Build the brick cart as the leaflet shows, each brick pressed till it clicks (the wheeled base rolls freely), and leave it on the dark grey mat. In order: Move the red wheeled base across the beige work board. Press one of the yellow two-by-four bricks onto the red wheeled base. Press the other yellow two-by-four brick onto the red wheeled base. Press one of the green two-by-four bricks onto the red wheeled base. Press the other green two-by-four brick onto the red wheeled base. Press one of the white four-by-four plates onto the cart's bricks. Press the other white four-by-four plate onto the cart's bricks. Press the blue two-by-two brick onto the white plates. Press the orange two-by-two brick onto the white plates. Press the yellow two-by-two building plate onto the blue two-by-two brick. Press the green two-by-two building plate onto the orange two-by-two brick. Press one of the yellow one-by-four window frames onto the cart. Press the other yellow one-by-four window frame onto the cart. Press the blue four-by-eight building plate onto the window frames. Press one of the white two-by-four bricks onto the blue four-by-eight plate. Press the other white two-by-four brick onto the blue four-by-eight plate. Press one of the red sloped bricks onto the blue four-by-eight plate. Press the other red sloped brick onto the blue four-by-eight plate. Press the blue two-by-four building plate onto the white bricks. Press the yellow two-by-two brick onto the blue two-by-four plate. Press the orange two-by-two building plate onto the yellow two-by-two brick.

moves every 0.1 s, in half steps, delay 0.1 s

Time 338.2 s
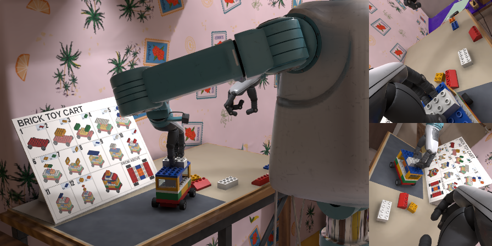C514 R542598663500600500405500469017t517524606i517569608m506543574e635547674 L489616613500600500471500404025t515474624i524434625m505434625e473551521

hold
Rt500500501i500501502m500500501
Rt501495509i500509511m499501512
Rt502482517i502522517m499510533
Rt499470516i502531513m499538547
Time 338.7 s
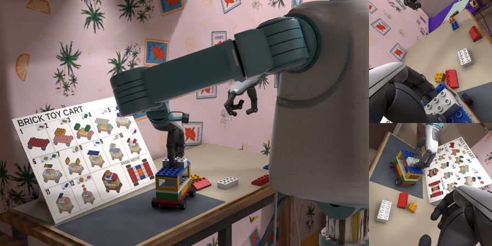C514 R542598663500600500405500469019t517523608i517572611m506543576e635547674 L489616613500600500471500404025t515474624i524434625m505434625e473551521

Rt498469508i505526505m501560539
Rt499481501i504512501m501554520
Rt499491499i505504500m501529503
Rt499497499i503502500m501511499
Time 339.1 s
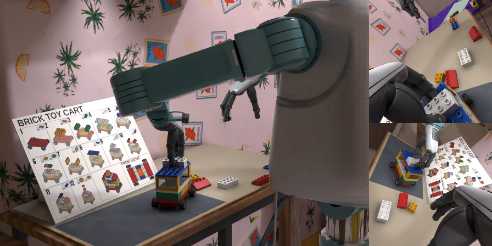C514 R542598663500600500405500469094t516491624i521604624m506595626e635547674 L489616613500600500471500404025t515474624i524434625m505434625e473551521

hold
hold
Rm500501500 L499500502500500500500
hold
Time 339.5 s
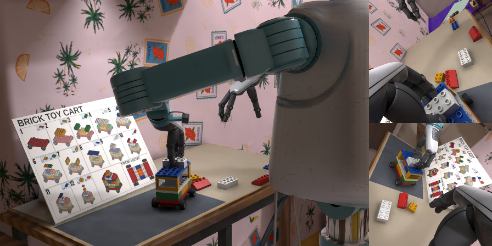C514 R542598663500600500405500469096t516488623i524605624m507606625e635547674 L489616613500600500471500404025t515474624i524434625m505434625e473551521

hold
hold
hold
R491522483500490500500t500508501i500496501m500497500 Lt503474491i498513496m500512495
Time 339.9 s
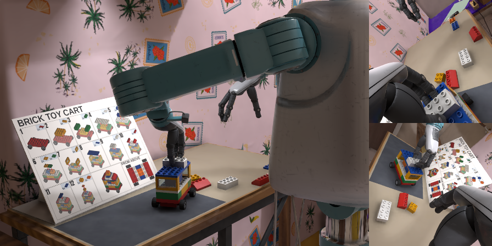C514 R542598663500600500405500469096t515488623i524605624m507606625e635547674 L489616613501600500471500404025t515474624i524434625m505434625e473551521

R480546464500480500500t500510501i500491501m500491500 Lt501492498i500504499m500504499
R471566447498472499500i500488501m500488500 Lt500501500i500499500m500499500
R467574438500468500500t500506500m500488500 L498502499t500501500i500498500
R464582433500466500500t499505500i500499499m500495500 Lt500501500i500498500m500498500
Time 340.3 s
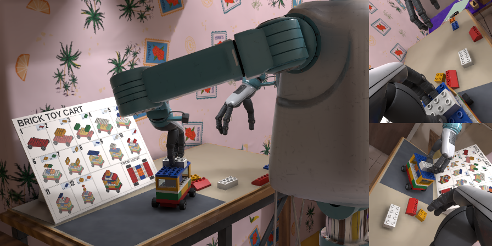C514 R537608655500600500411500455082t516498624i523594626m507596625e630552673 L489616613500600500471500404029t515477624i524433626m505433626e473551521

R465580434500464500500t499502500m499500500 L498498499t500501500i500498500m500498500
R470572441500464500500t500509501i500498500m500497500 L497474495498498499500t500505500i500494500m500494500
R474564452500468500500t500501500i500498500m500498500 L492444484500496500500t500507500i500493500m500492500
R483560466500476500500t500505500 L478420463500494500500t500505500m501494500
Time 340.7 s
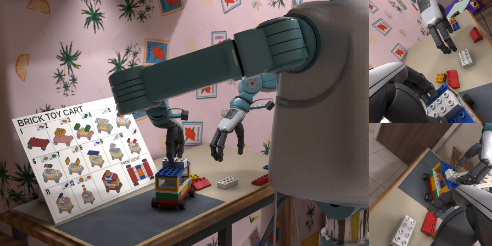C514 R530624642501600500426500433074t515504625i523593626m506592625e617562669 L489612612501600499472500404035t515479624i524429626m505429626e473550521

R492554481502484501500t500498500i500499500 L466414440500492500500t500502500
R496532492502492501500t500498500 L455434424499492502500t500499500
L452462419499494502500
L456488427500494500500
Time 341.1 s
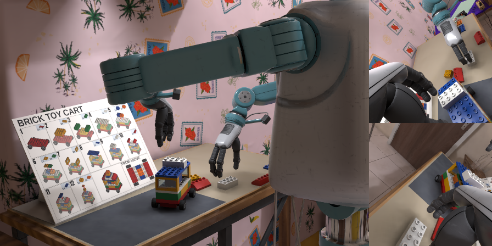C514 R528633638500600500433500426073t515503625i523591626m506591625e611567665 L481597599499600500477500403043t515482624i524425626m506425626e470542507

L465506442e508488445
L479510465
hold
hold
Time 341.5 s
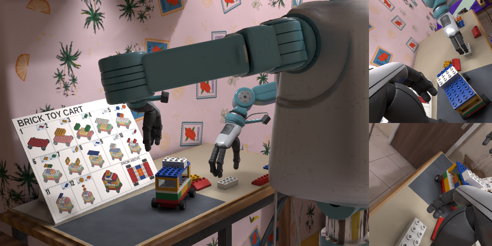C514 R528633638500600500433501426074t515502624i523591626m506591625e611567665 L475597589500600500479500402042t515482624i524425626m506425626e472540495

hold
R503520500e500502497
R506538499499500502500e501512493
R504544501e499516489
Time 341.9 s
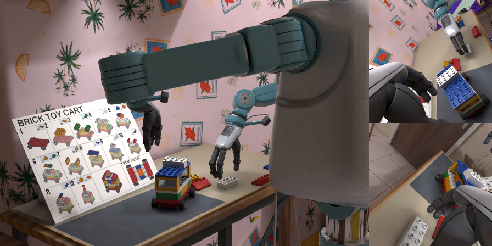C514 R529635638500600500433500426074t515502624i523591626m506591625e610567665 L475597589500600500479500402042t515482624i524425626m506425626e472540495

R502536501
R500520500
hold
hold
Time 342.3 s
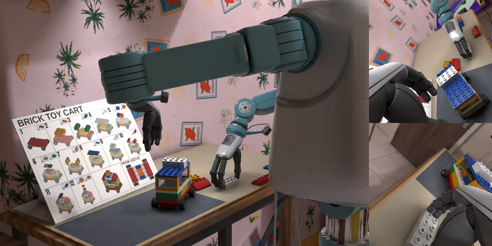C514 R529641638500600500433500426074t515502624i523591626m506591625e610570663 L475597589500600500479500402042t515482624i524425626m506425626e472540495

Rt500502500i500498500m500497500
Rt500505500i500496500m500495500
Rm500495500
Rt500505500i500496500m500495500
Rt500504500i500496500m500495500
Rt500504500i500496500m500495500
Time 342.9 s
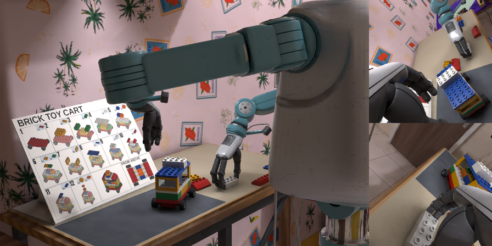C514 R529641639500600500433500426065t515507624i523587626m506586625e610570663 L475597589500600500479500402042t515482624i524425626m506425626e472540495

Rt500499500i500496500m500499500
Ri500496500m500501500
Rt500506500i500498500m500497499
Rt501523498i500492499m500490498
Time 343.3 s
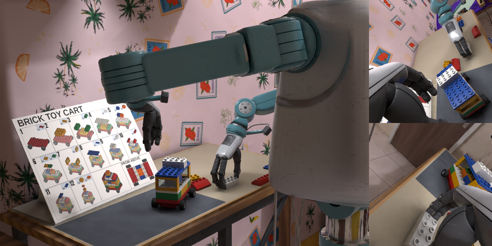C514 R529641639500600500433500426062t515506624i523583626m506584625e610570663 L475597589500600500479500402042t515482624i524425626m506425626e472540495

Rt502537493i499485498m500483496
Rt503539491i499482497m500481495
Rt503539490i498480497m499479495
hold
hold
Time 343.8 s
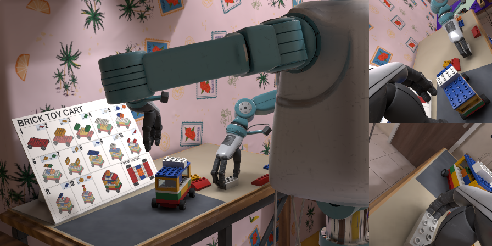C514 R529641639500600500433500426057t515511624i524583625m507583625e610570663 L475597589500600500479500402042t515482624i524425626m506425626e472540495

hold
hold
R494468495500508500500 L482500481
R484436488500520500500 L464500462
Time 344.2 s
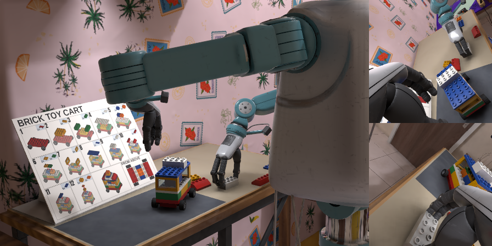C514 R529641638500600500432500426057t515511624i523583625m506583625e610570663 L475597589500600500479500402042t515482624i524424626m506425626e472540495

R470420476500534500500 L454500449500498500500
R459420465500546500500 L452500447
R447412458500552500500 L456500453
R439404452500552500500 L464498462
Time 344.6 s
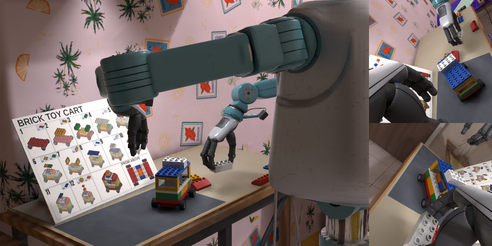C514 R522624633500600500415500447057t515511624i523583625m506583625e610565666 L465597578500600500480500402042t515482624i524424626m506425626e474539488

R434406448500556500500 L479500475
R431418446500560500500
R420442437499556502500
R410468427499550502500
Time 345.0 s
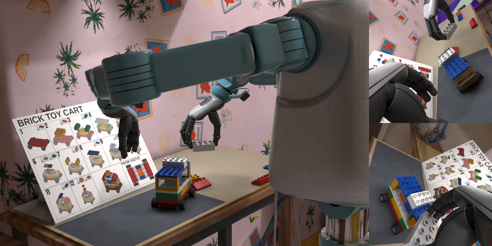C514 R508606622500600501401500485057t515511624i523583625m506583625e597563663 L461597574500600500480500402042t515482624i524424626m506425626e475538484

R410492427500544500500
R421508435500540500500e412502418
R443524453502536501500
R464532472502530501500
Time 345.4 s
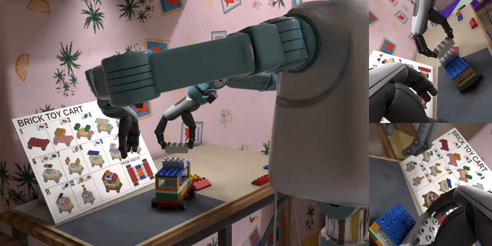C514 R490604608500600500401500517057t515511624i523583625m506583625e576564647 L461597574500600500480500402042t515482624i524424626m506425626e475538484

R483526486
R495512496499506502500
hold
R502502501500500500500
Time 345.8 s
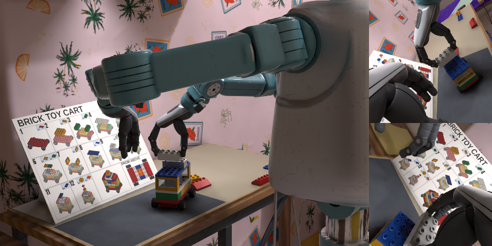C514 R487608605500600500404499527057t515511624i523583625m506583625e571566639 L461597574500600500480500402042t515482624i524424626m506425626e475538484

hold
hold
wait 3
R501504496
R501510493500500497500
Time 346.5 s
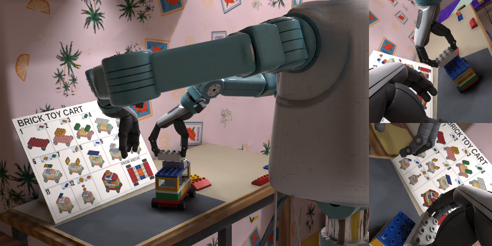C514 R487609605500600501404500527057t515511624i523583625m506583625e571566639 L461597574500600500480500402042t515482624i524424626m506425626e475538484

R501520493
R500526497
R502522501
R503512502
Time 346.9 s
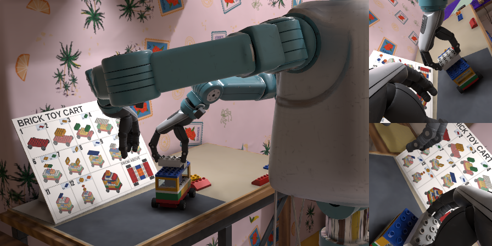C514 R487613604501600500404501527057t515511624i523583625m506583625e571567638 L461597574500600500480500402042t515482624i524424626m506425626e475538484

R502508504
R500508503
R500508503
R499508504
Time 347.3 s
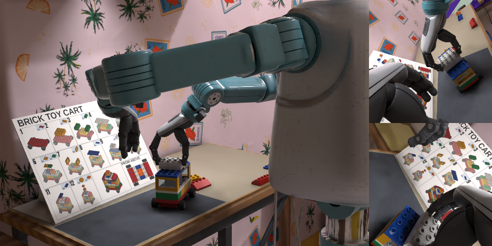C514 R487615604501600500404501527057t515511624i523583625m506583625e572569638 L461597574500600500480500402042t515482624i524424626m506425626e475538484

R500512503
R502520501
R502528501500500500500t502539490
R502534501 L498502499
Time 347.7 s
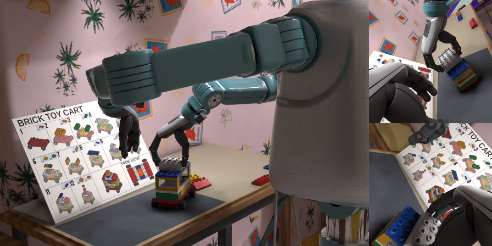C514 R487616605500600500404500527057t515510624i523582625m506582625e573569638 L461597574499600500480500402042t515482624i524424626m506425626e475538484

R502534504
R503528505
R503518505
R503510505
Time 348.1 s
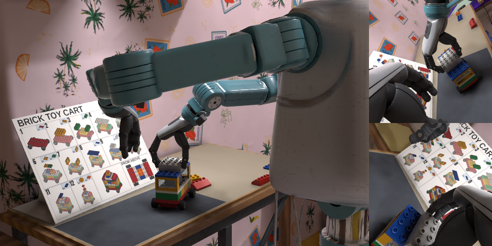C514 R487617604499600500404499527057t515510624i523582625m506581624e573570637 L462597574499600500480500402042t515482624i524424626m506425626e475538484

R503508502
hold
hold
R500500500500500500500
